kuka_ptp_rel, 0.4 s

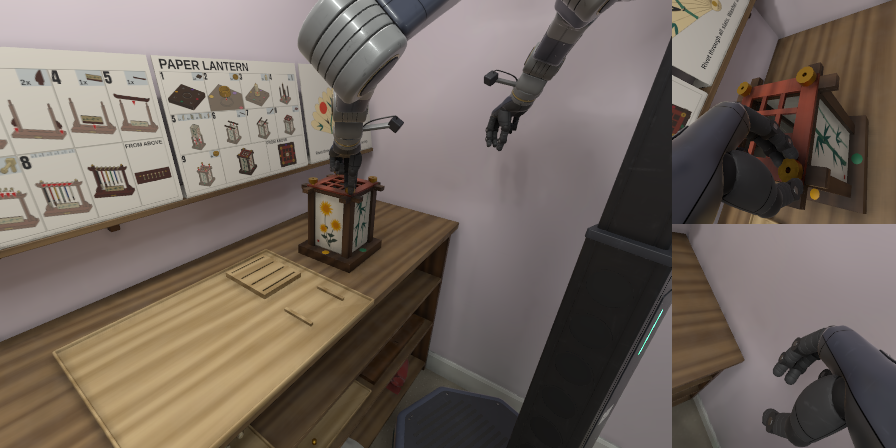R joints -97 76 139 132 -24 -33 -30, 303 -198 328, 0 0 -100, 83 -56 0, 34, tips 15 23 125, 24 71 126, 6 71 125, -10 40 67, -21 39 60. L joints 85 54 -122 99 47 -34 -1, 409 222 233, -1 0 -100, -85 53 0, 17, tips 15 -29 124, 24 -61 126, 6 -62 125, -10 -40 62, -21 -39 56. Torso joints 835. Base. Camera -256 693 498, 76 -49 -41, -53 -85 3

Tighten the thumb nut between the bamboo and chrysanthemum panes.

R: PTP_REL {A1 -0.13, A2 -0.15, A3 0.15, A4 -0.01, A5 0.22, A6 -0.04, A7 0.03}
R: GRIP(33.8)
L: PTP_REL {A1 -10.04, A2 9.44, A3 -0.44, A4 -7.61, A5 39.16, A6 2.93, A7 -41.92}
L: GRIP(1.4)
L: SET_thumb({thumb_x 0.5, thumb_y -5.0, thumb_z -2.9})
L: SET_index({index_x -0.3, index_y 2.6, index_z -1.9})
L: SET_middle({middle_x -0.8, middle_y 2.5, middle_z -1.4})
L: SET_ring({ring_x 0.1, ring_y 0.1, ring_z -3.6})
L: SET_little({little_x -0.5, little_y 0.2, little_z -1.6})
